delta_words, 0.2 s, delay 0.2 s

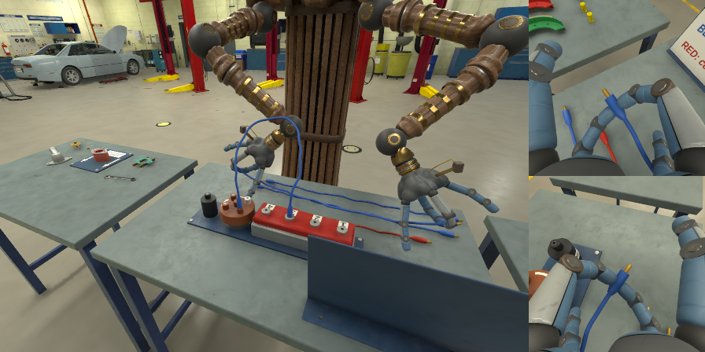R -121 471 847, -75 66 7, 54 54 65, 10, tips 0 -15 161, 116 0 177, 0 15 160, -120 0 175. L 498 471 502, 45 67 -59, -27 -53 -80, 10, tips 0 15 161, 116 0 177, 1 -15 160, -120 0 176. Base. Camera 592, -1 51 86, 100 2 0

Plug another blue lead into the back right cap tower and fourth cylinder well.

R up 22 away 4 tipnear 1 cw 4 tipleft 10 close 10t500510492i500500500m501485490r504500502 L right 4 up 21 away 2 tipnear 10 ccw 4 tipright 4 close 10t500490493i500500500m500515489r502500500 B500500500
